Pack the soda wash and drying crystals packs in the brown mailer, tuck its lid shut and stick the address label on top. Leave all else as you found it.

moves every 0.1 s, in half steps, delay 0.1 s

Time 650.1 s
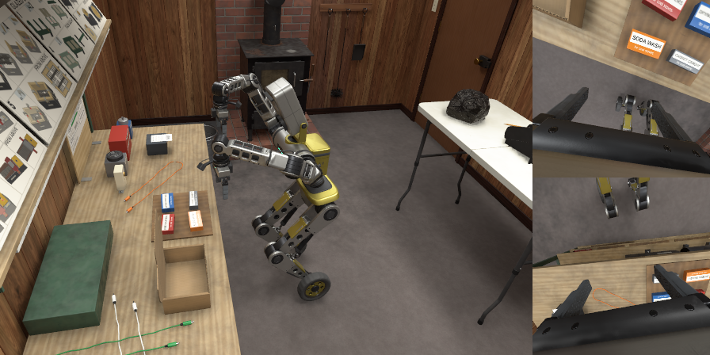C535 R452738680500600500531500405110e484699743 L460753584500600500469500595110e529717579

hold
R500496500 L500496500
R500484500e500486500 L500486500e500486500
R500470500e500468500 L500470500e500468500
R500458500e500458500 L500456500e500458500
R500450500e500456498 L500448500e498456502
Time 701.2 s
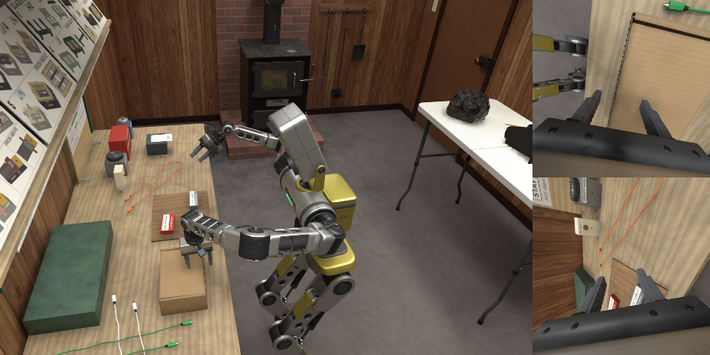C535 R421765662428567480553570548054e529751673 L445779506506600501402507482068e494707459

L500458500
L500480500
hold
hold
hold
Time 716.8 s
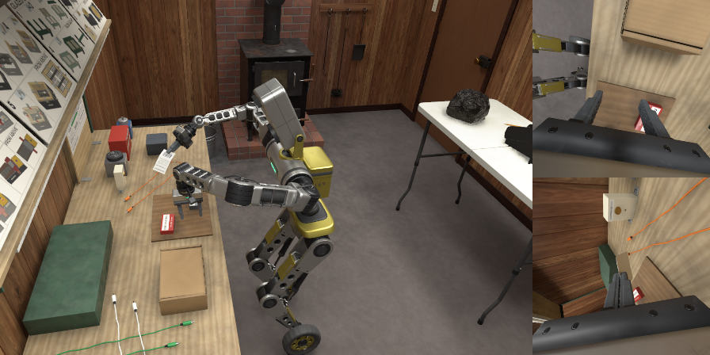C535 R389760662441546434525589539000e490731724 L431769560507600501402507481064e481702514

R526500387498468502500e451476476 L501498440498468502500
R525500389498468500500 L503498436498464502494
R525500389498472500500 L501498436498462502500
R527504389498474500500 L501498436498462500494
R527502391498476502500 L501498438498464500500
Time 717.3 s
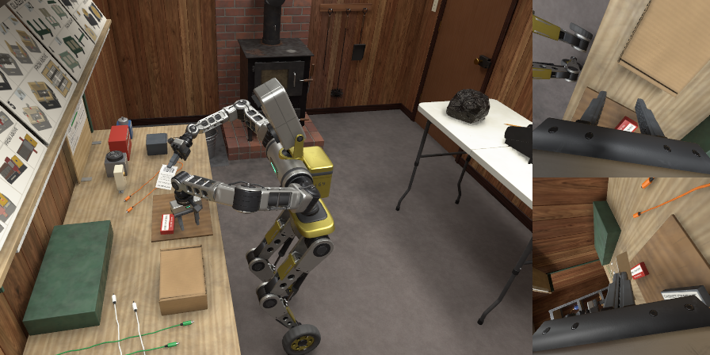C535 R396761631462544419513589543000e476725718 L431769543505600502413505451045e487702504

R527502391498480502500 L501498440498464500494
R527502391500482500500 L503498440498462502500
R527500391500486500500 L503496440498462502494e525494477
R529500393498488500500 L501498440498462502500e523494481
R529502395498488500500 L501498442498464500495e521498483
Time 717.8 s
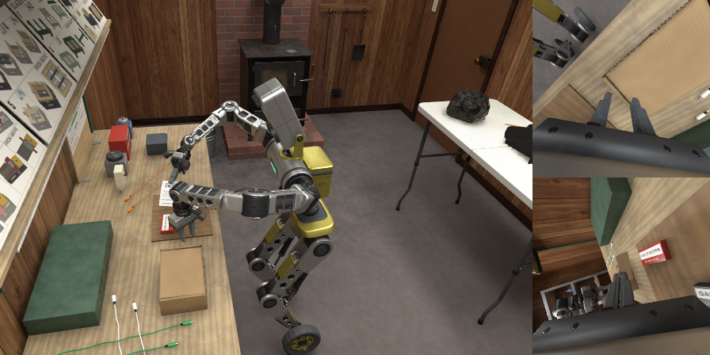C535 R403761601476543413505590544000e462722705 L432768527504600502435504424034e494701497

R529502393500490500500 L501498440498464500500e523504479
R529500393500492502500 L501498440498462502494e521510477
R529500393500492502500 L501498440498462502500e519514477
R529502395498492500500 L501498440498464500494e517514481
R527502393498492500500 L503498438498464500500
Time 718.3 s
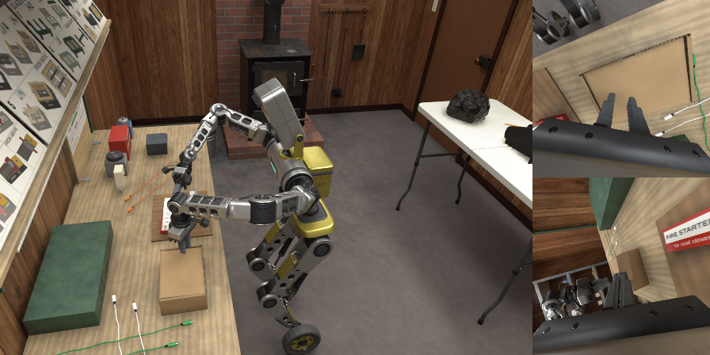C535 R411762572484543411500590543000e449717686 L432768511502600502465502406016e500703491

R529502393500492500500 L503498438498462502494
R529500393500492502500 L501498438498462502500e515520481
R529500395500492502500 L501498436498464500496e511520485
R529502395500492500500 L501500434498464500500
R529502393498492500500 L501498440498466502495
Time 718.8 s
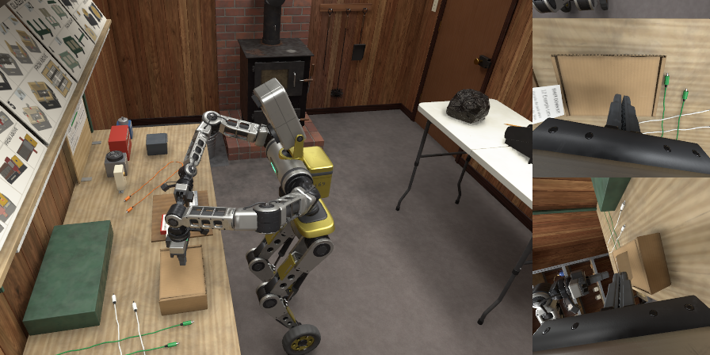C535 R419762543490543410497590543000e443715661 L432767494501600501499501400003e503707487

R529502393498492500500 L503498448498472502500
R529502397500492500500 L502498464498482500500
R527500401500494500500 L501500484500492500500
R524502417500494500500
R517500439
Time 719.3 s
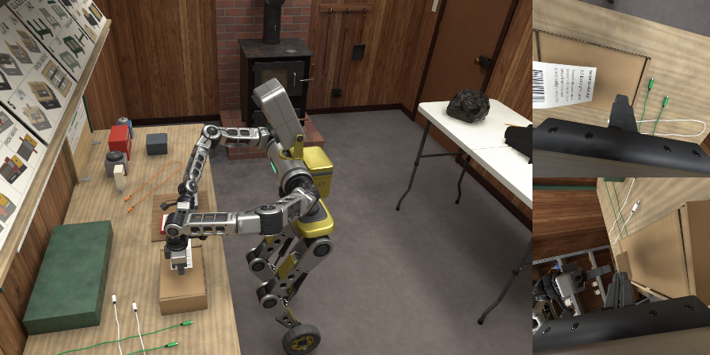C535 R427763515497542409494590542000e444719635 L433767484500600500518500402000e505708486

R508500464498498502500
R503500486
hold
hold
hold
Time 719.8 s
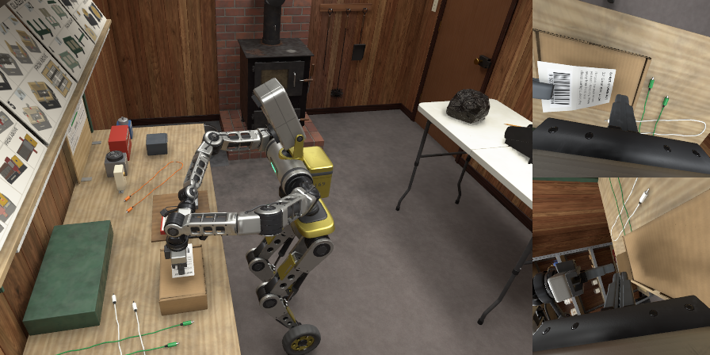C535 R429763509499541409492591541000e447722626 L433767484500600500518500402000e505708485

hold
R498500500
R496500500
hold
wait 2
R500514496502500500500 L498512510
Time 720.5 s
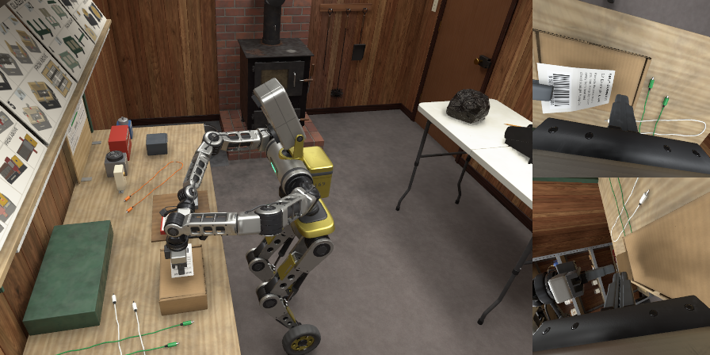C535 R428763509498541409492591541000e447722626 L433767484500600500518500402000e505708485

R498530494504500500500 L495526520
R496542496506500500500 L490542532
R496546500508500502500 L490552540
R496544506512500503500 L492550536
R497538512514500503500 L495544522
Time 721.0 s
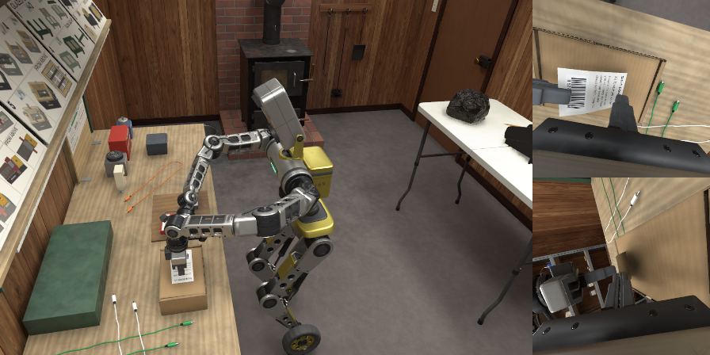C535 R428771508498545411492589545000e447726624 L431775490500600500518500402000e503711486

R497534514516500503500 L498538510
R497528512518500503500 L498532504
R498516506 L500524500
R500504500504500500500 L500518500e498516496
R500500500 L500514500e500514496
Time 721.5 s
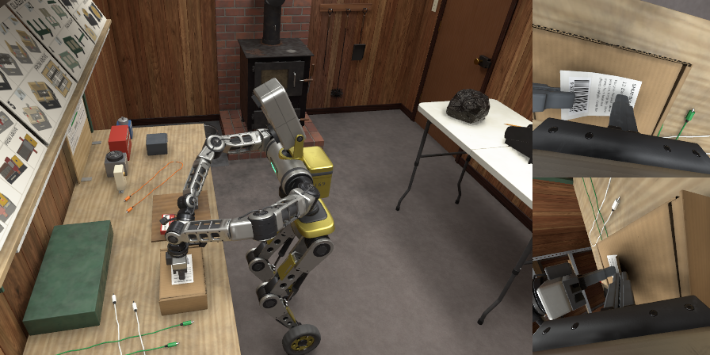C535 R427779510497556417490582556000e449723621 L430784494500600500518500402000e500714486

Le500508498
hold
R500502500
R500502500500500500514
hold
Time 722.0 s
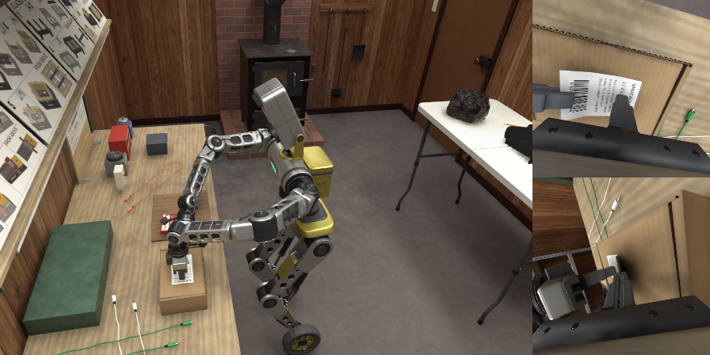C535 R427779510497556417489582556000e449723620 L430784493499600500518500402000e501715486

hold
hold
R498500502502500498500
R495502520510500500500
R492504540520500503500
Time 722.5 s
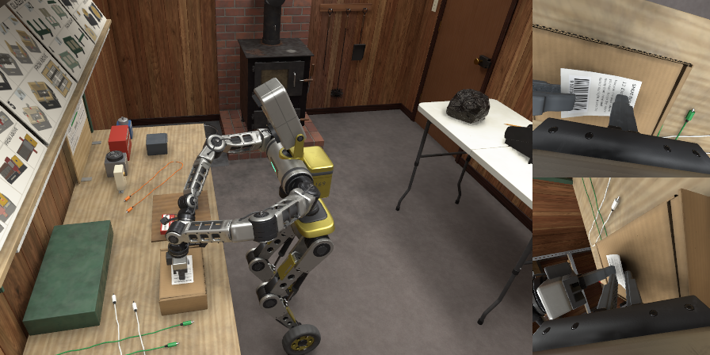C535 R427779511497557418490582557014e449723620 L430785493499600500518500402000e501715486

R488508547526500505500
R490512546524500505500
R495520528516500503500
R495522512 L500512500500500498517
R498516500 L500512506
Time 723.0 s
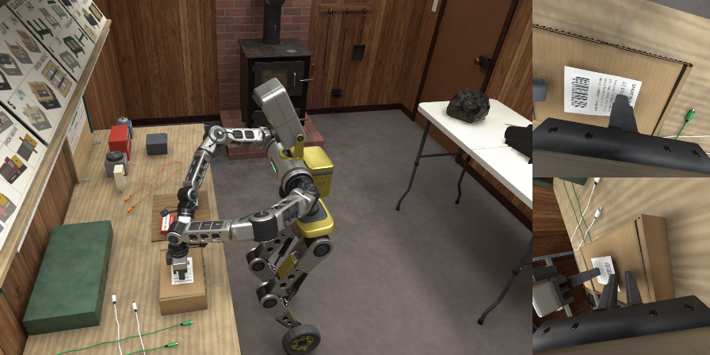C535 R426781521494570429487570570014e451713622 L430785493499600500518500402000e501715486

L499514514502500498522
L497514520
L497514520500500498518
L497514522
L497514520500502498519
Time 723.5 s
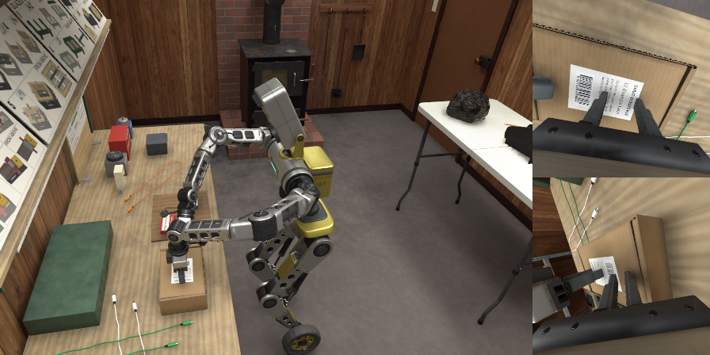C535 R425782522494571429487570571013e451713622 L430784496499600499519499402050e500715486

L495514524
L495516522500502496518
L497516524
R500510498 L499516520
L499516514498500498500
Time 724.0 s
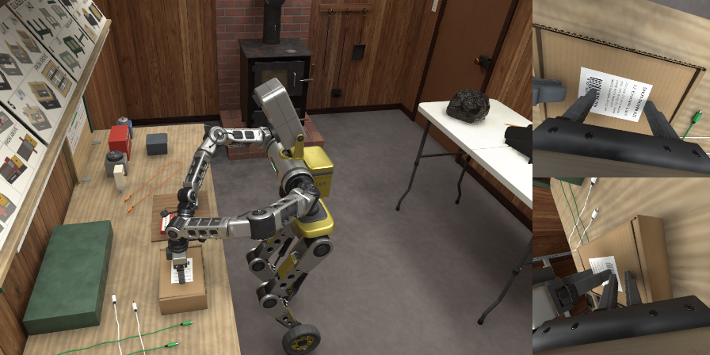C535 R425782522494571430487569571013e451713622 L429784500499600500518500402084e499715487

L500516510
hold
hold
R500488498 L500500506
R500466500500498498516 L500480506500502496504
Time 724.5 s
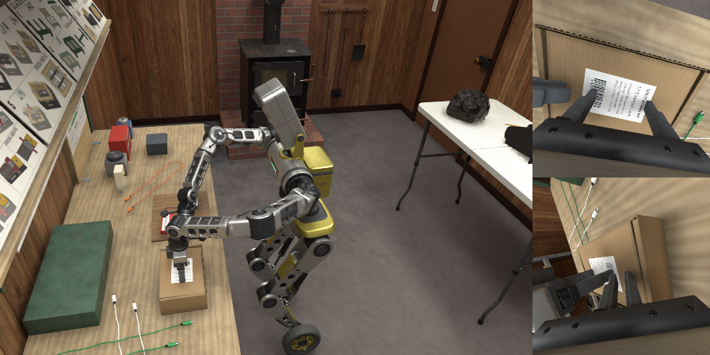C535 R425782522494571430487569571014e451713622 L429785501499600500519500402085e499715488

R499436516 L506452498
R504422538500500500540 L517428485500500500507
R507426562500500500535 L534430470
R508440582500500500539 L548438456500500500507
R508448590 L554442451
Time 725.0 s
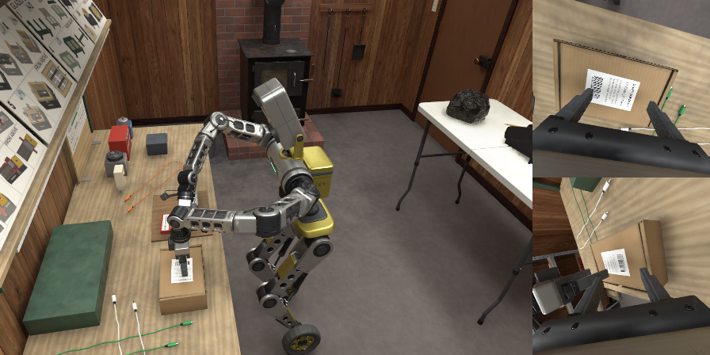C535 R426765532495571430487569571078e451701631 L434771497500600500518500402102e503710486

R508452584500500500517 L556444451500500500506
R507464566 L552450453
R504476544 L546456458
R501490522 L536466468
L525476479e522494495
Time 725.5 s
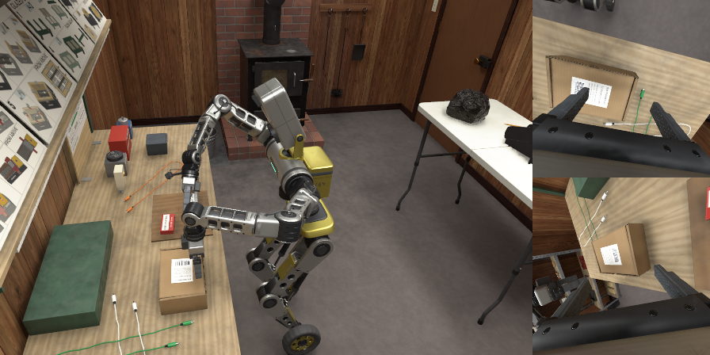C535 R428755549495571429487570571110e454689650 L448757485499600500518500402108e519708479

L513488489e510490500
R500500500 Le502498500
hold
hold
hold
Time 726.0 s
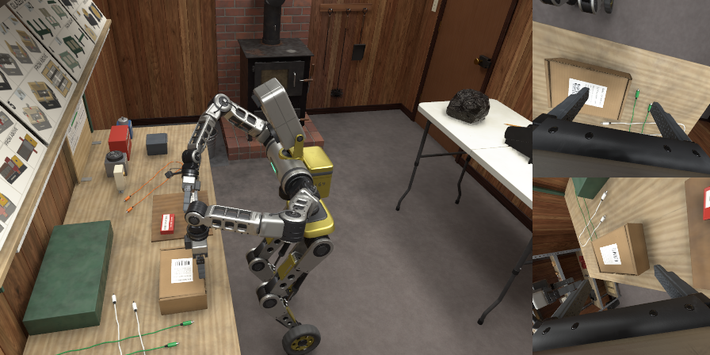C535 R428755550495571430487570571110e454689651 L450754483500600500518500402108e522707478

hold
hold
hold
hold
hold
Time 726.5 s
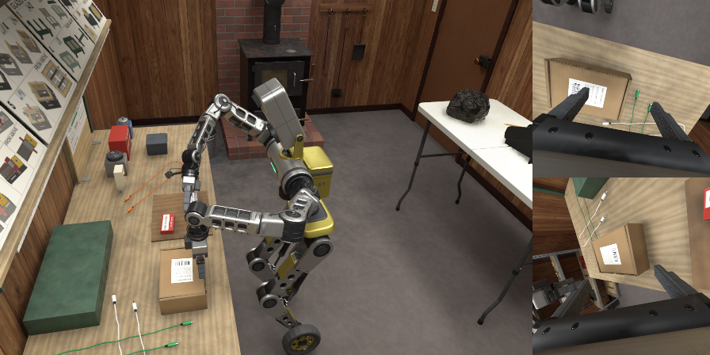C535 R428755550495571429487570571110e454689651 L450754483500600500518500402108e522707478

hold
hold
hold
hold
hold
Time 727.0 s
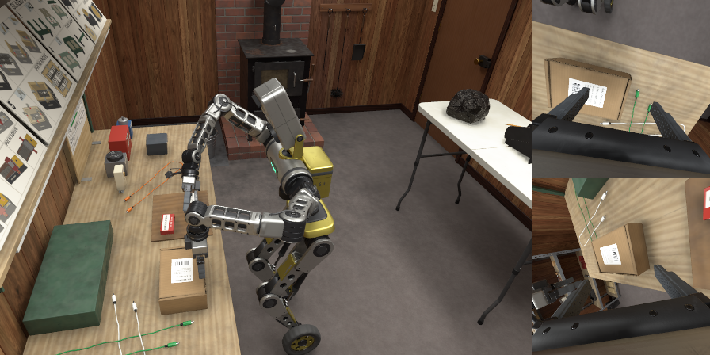C535 R428755550495571429487570571110e454689651 L450754483500600500518500402108e522707478

done
